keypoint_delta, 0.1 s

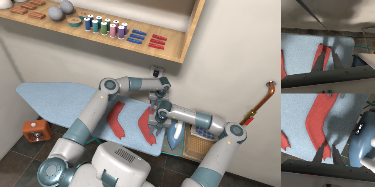R 191 943 560, -6 100 0, 100 6 -7, 30. L 203 943 750, -6 100 0, 100 6 -7, 30. Base. Camera 1844, 8 72 69, 99 -11 0

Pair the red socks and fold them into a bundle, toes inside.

R500513500500500499500500499 L499513500 B500500500
